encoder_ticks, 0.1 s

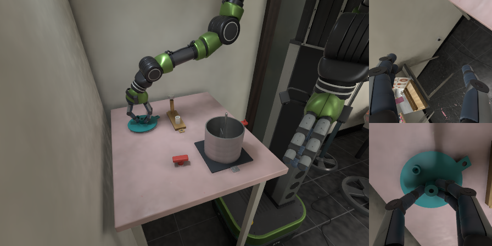R joints -7 16 62 -18 -41 -152, 617 -179 30, 0 0 -100, -98 21 0, 19, tips 0 -18 146, 12 18 147, -12 17 147. L joints 28 -25 132 2 -105 1, 355 365 203, 59 31 -74, -64 -38 -67, 126, tips 0 75 145, 12 -74 147, -12 -74 147. Torso joints 816. Camera 648 542 486, -25 -78 -57, -94 33 -3
1969,2234,2757,1841,1576,324,19,0,-18,146,12,18,147,-12,17,147,2372,1761,3552,2065,853,2064,126,0,75,145,12,-74,147,-12,-74,147,816

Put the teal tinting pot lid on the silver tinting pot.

1969,2234,2756,1841,1576,324,3,0,-15,145,12,16,146,-12,15,146,2372,1761,3552,2065,853,2065,126,0,75,145,12,-74,147,-12,-74,147,816
